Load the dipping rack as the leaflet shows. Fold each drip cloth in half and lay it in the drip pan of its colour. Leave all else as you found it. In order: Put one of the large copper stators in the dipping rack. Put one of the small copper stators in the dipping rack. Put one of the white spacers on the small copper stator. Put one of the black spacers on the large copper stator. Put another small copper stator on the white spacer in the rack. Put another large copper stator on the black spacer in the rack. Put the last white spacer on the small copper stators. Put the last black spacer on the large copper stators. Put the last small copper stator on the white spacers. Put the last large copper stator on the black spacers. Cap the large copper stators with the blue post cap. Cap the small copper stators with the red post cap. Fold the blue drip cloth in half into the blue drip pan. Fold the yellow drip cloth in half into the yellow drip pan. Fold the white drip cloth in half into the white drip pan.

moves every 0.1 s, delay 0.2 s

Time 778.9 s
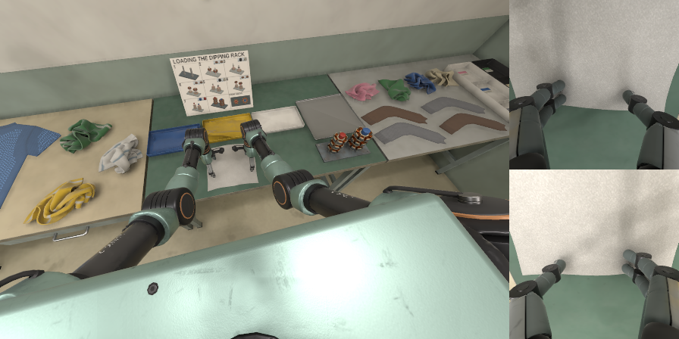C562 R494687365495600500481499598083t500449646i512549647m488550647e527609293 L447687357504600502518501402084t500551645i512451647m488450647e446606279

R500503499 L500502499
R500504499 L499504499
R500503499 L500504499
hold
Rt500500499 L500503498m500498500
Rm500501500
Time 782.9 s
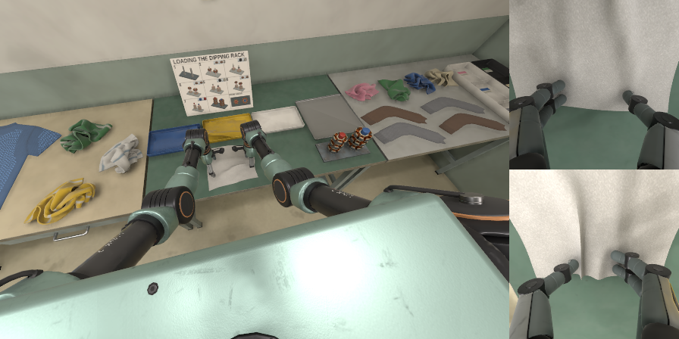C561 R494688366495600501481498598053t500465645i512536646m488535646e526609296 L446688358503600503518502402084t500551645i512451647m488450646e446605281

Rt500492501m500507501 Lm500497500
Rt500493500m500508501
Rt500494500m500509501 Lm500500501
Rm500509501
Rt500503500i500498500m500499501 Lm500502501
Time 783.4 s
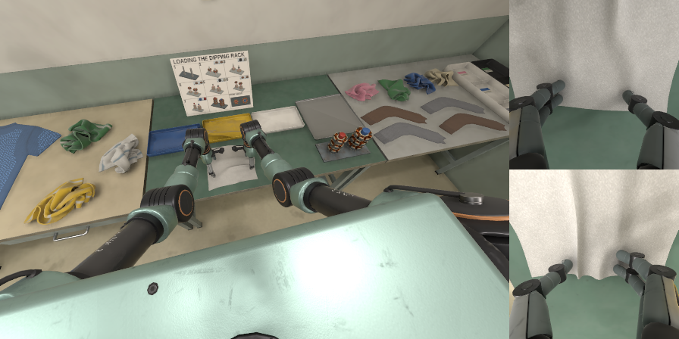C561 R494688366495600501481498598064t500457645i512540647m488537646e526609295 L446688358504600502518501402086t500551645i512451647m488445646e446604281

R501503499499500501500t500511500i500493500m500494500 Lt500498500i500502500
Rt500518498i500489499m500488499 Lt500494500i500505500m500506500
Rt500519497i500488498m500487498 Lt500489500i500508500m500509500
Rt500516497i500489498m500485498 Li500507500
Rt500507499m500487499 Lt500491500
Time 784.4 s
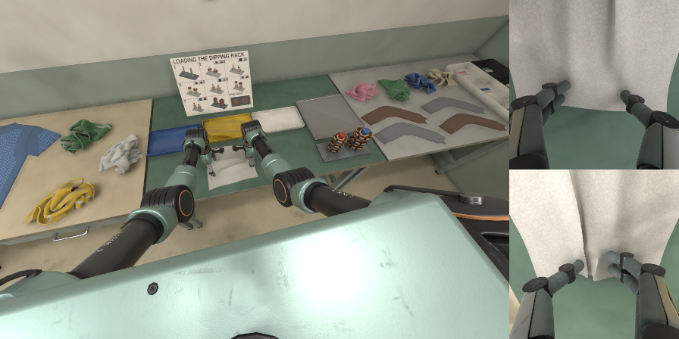C562 R494688366495600502481497598035t500475644i512526646m488528646e527609295 L446688358504600502518502402077t500547645i512458647m488448646e446605281

Rt500493501m500507501 Lt500498500i500499500m500504500
Rt500493501m500507501
Rt500493501m500507501 Lt500499500i500498500
Rt500493501m500508501 Li500499500
Ri500501500
Rt500496501i500499500m500506502
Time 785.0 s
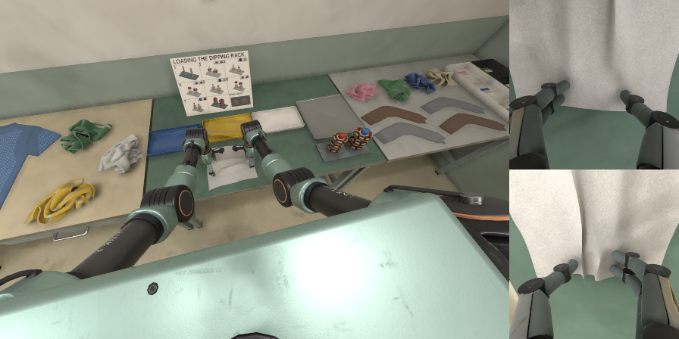C561 R494688366495600501481498598049t500466645i512533647m488532646e527609295 L446688358504600502518502402078t500547645i512457647m488448646e446604281

Rt500498501m500503502
Rt500504500i500497500m500498501
Rt500508499i500494499m500495500
Rt500511498i500492499m500493499
Rt500516496i500489498m500488498
Rt500510498
Rt500504499i500496499m500491499
Rt500499501i500499500m500494500
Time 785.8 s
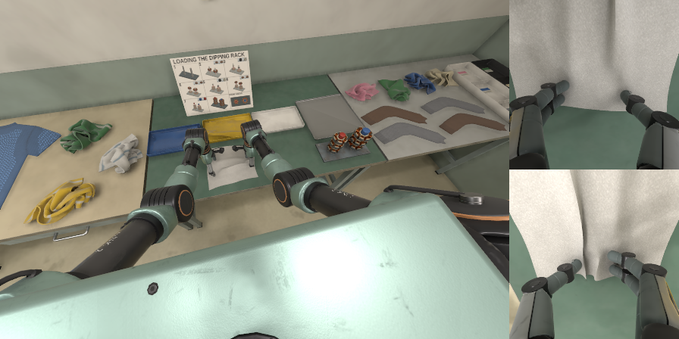C562 R494688366495600501481498598030t500479643i512524645m488528646e527609295 L446688358504600502518502402078t500548645i512457647m488449646e446604281

Rt500495502i500503501m500497500
Rt500492503i500506502m500500501
Rt500491502i500506502m500501501
Rt500491502m500501501
Rt500491501m500501501
Rt500493501
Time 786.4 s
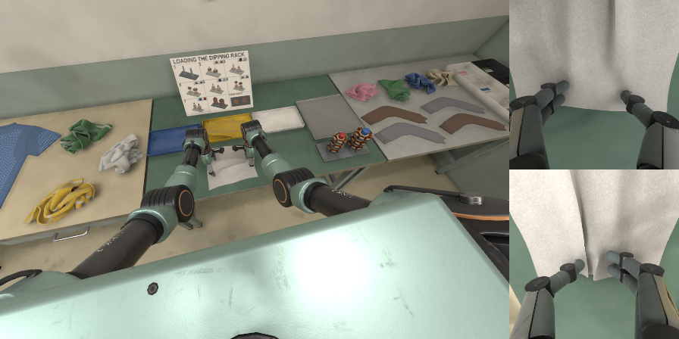C562 R494688366495600501481498598033t500476644i512526647m488527646e527609295 L446688358504600502518502402078t500547645i512457647m488449646e446604281

Rt500494501i500501500
Rt500501500i500498499m500499500
Rt500508498i500493498m500495499
Rt500515496i500489497m500490498
Rt500517495i500488497m500487497
Rt500511497m500488498
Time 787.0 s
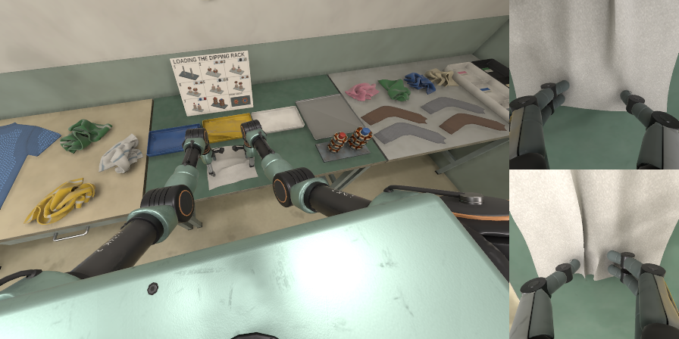C562 R494688366495600501481498598035t500474644i512524646m488528646e527609295 L446688358504600502518502402078t500547645i512457647m488448646e446604281

Rt500503500i500497500m500491499
Rt500498502i500500501m500495500
Rt500496503i500502502m500497501
R501502496t500496503m500498501
Ri500502501
Rt500498501i500501501
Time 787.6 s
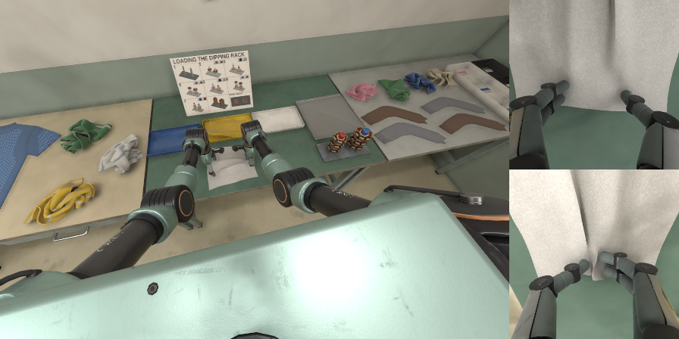C562 R494688366495600501481498598019t500483644i512517646m488521646e527609295 L446688358504600502518502402078t500547645i512457647m488449646e446605281

Rt500498501
L500499498
L499498497
Rm500499501 L499497497t500495501i500502500m500506501
Rt500498501 L499496498t500489500i500507500m500509501
L500496500t500482499i500513499m500514500
Lt500481497i500515498m500515499
R501499499500500500500 L500499498t500498500i500504500m500503499
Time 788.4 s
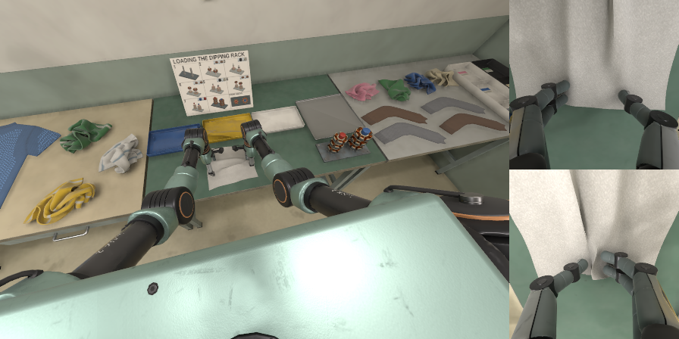C562 R494688366495600501481498598019t500482645i512517646m488521646e527609295 L446687357504600502517501402065t500540646i512460647m488456647e446605280

Lt500501501i500503501m500505500
Rm500499500 Lt500500501i500500501m500502500
Rm500499500 Lt500490498i500507499m500508499
L501499499t500484496i500511498m500512498
L501500499t500503500i500500501m500502500
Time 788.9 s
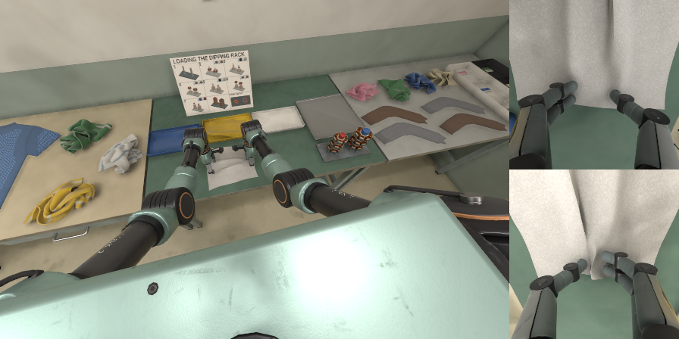C562 R494688366495600501481498598020t500482645i512517646m488520646e527609294 L446687357504600502518501402045t500530645i512469647m488467646e446606279

L501502501t500508502i500496501
L500504501
L500504500m500498501
L500504498t500503501m500497501
hold
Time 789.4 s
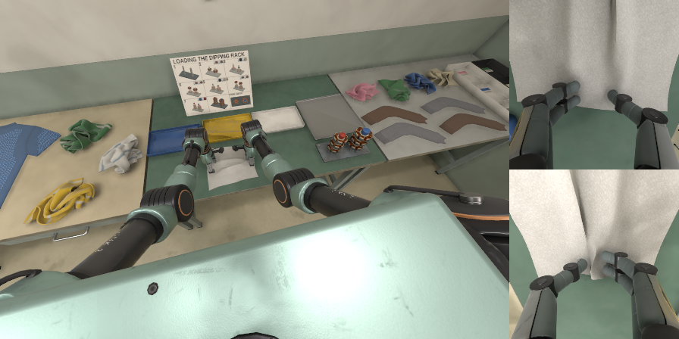C562 R494688366495600501481498598020t500482645i512517646m488520647e527609295 L446688358504600502518501402040t500529645i512471647m488473646e445604282

L500503498t500503501m500495502
hold
Lt500503501m500494502
Lt500503501m500493502
Lt500503501m500492502
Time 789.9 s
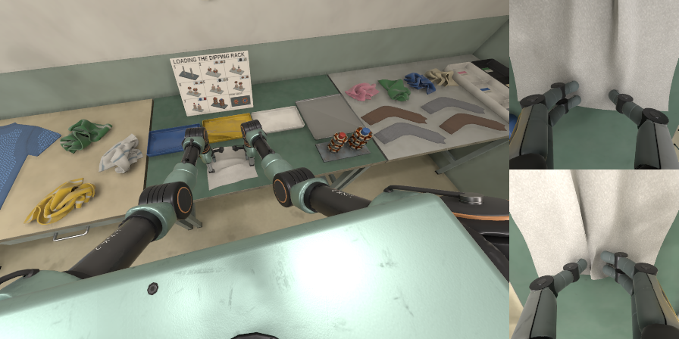C561 R494688366495600501481498598020t500481645i512517646m488520646e527609295 L446688359504600502518501402042t500530645i512470647m488473646e445603282

hold
Lm500491502
Lt500501501i500501500m500497501
Lt500500501i500502500m500496501
Li500501500m500498501
Lt500493498i500505499m500505499
Lt500486496i500510498m500510498
L500503497t500483495i500512497m500513497
Lt500488497
Lt500496500i500504500m500508499
Lt500501502m500504500
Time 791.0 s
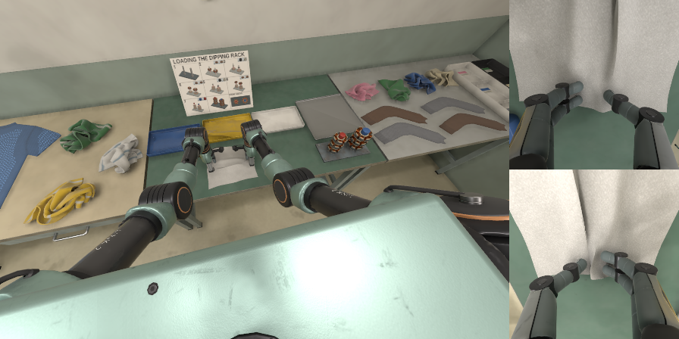C562 R494688366495600501481498598020t500481645i512517646m488519646e527609295 L446688359504600502518502402020t500517642i512480644m488479645e445603282

Lt500503502i500499501m500502501
Lt500503502i500499501m500501501
Lt500504501i500497501m500499501
Lt500507502i500495502m500495502
Lt500509502i500494501m500493501
Lm500492502
Lt500509502m500491502
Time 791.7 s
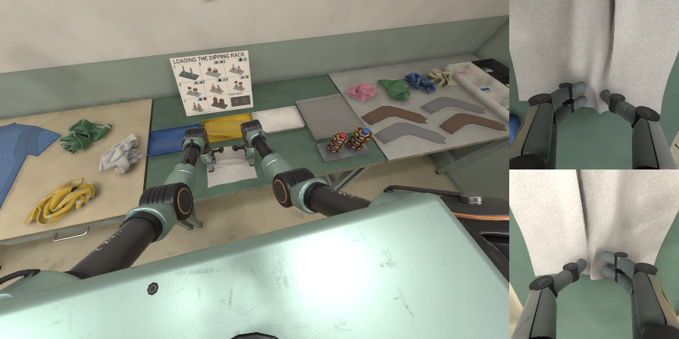C562 R494688366495600501481498598020t500481645i512517646m488520646e527609295 L446688359504600503518502402021t500519644i512479646m488482645e445603282

Lt500509502m500492502
Lt500509502m500491502
Lt500503501i500501500m500497501
hold
Lt500497500i500503500m500502500
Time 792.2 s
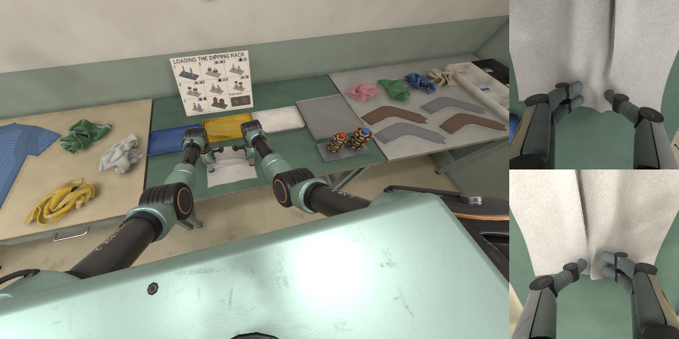C562 R494688366495600501481498598020t500481645i512517646m488520646e527609295 L446688359504600502518502402029t500524645i512477646m488478646e445603282

Lt500493498i500506498m500505499
Lt500489497i500509498m500509498
Lt500485495i500511497m500512497
Lt500490497i500508498
Lm500509499
Lt500499501i500502500m500505500
Lt500502502i500500501m500501501
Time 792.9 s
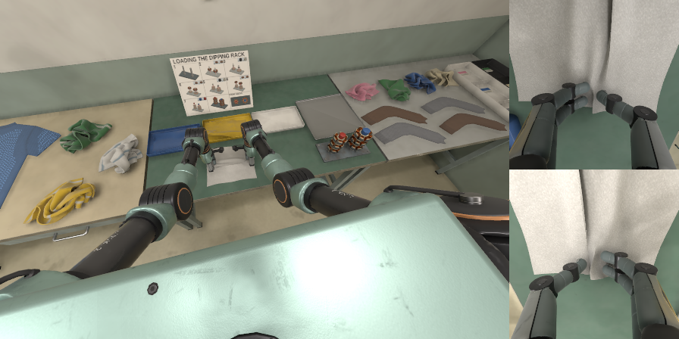C562 R494688366495600501481498598020t500481645i512517646m488520646e527609295 L446688359504600502518502402006t500510641i512487644m488486644e445603282

Lt500503503i500499502m500500501
Lt500503502i500498501
Lt500503502i500499501
Li500499501m500499501
Lt500503501i500499501
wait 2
Lt500503501i500499500
hold
L500499498500500500500
hold
L501500497t500502501m500498501
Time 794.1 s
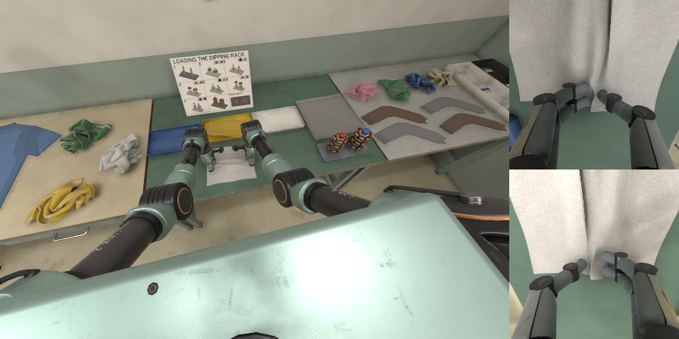C562 R494688366495600501481498598020t500481645i512517646m488520646e527609295 L446688359504600502518502402011t500514644i512485646m488487645e445604282

hold
L501500496499500500500t500499500i500502499m500501500
Lt500496499i500504499m500504500
L500500497t500491497i500508498m500508498
Lt500487494i500511496m500512496
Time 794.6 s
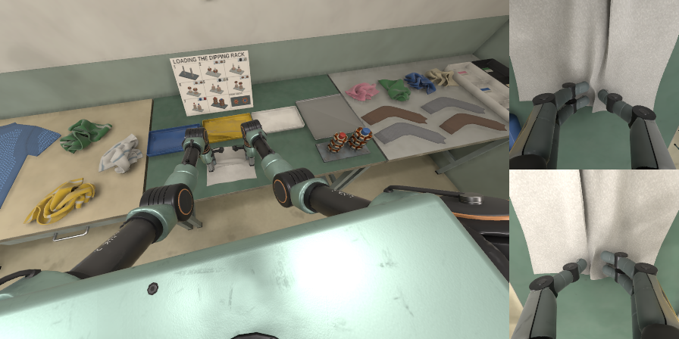C562 R494688366495600501481498598020t500481645i512517646m488520646e527609295 L446688358503600502518501402011t500513644i512486646m488486646e445604281

Lt500488495i500510497m500512496
Lt500491496i500508497
hold
L500499498t500491496i500507498m500508497
hold
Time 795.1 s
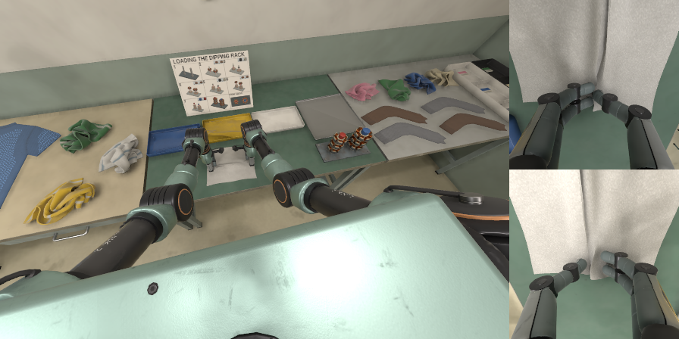C562 R494688366495600501481498598020t500481645i512517646m488520646e527609295 L446688358504600502518501402000t500506642i512493644m488492644e445604281

L501498498
Lt500490496m500509497
L500499498
Li500506498
Lt500490495i500507497m500510496
L500499498
Lt500489495i500508497
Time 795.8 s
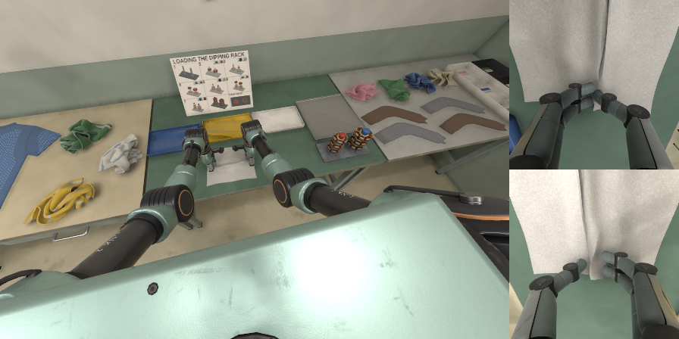C562 R494688366495600501481498598020t500481645i512517646m488520646e527609295 L446688358504600502518501402000t500506643i512494644m488493645e446604281

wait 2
L500498498m500511496
R500499499 L500497498
L500495498
L500493499t500489494i500507497m500511495
R500498499 L500491499t500489494m500512495
R500497499 L501489499i500503499
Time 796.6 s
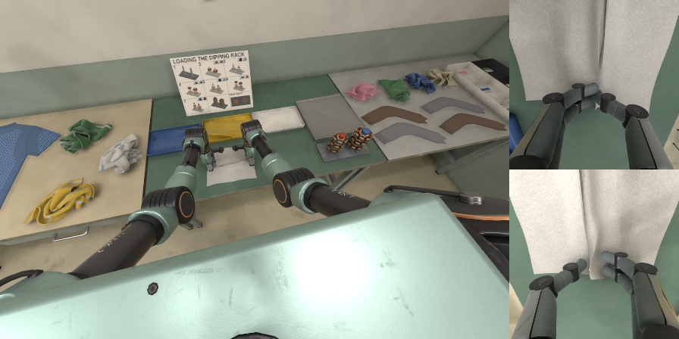C562 R494688366495600501481498598020t500481645i512517646m488520646e527609295 L446686357504600502518501402000t500504643i512500642m488493646e446605280

Rt500497500i500503500m500502500 L501489499500500499500
R500497499t500493500i500508500m500507500 L502489499
R500497499t500490500i500511500m500509500 L502490499i500503499
R500497499m500508500 L502489499
R501497499t500495500 L502489500
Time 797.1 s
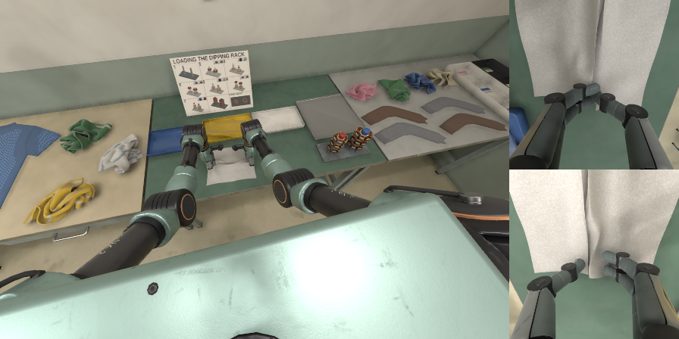C562 R494687366495600501481498598031t500475645i512523646m488524646e527609294 L447681357504600501518501402000t500504642i512500642m488493646e447606278

R501497499 L502489500
R501497499 L502491500t500490495
L502493500499501500500
R500498498 L501494499
R500498498499500500500 L501496499500500500500
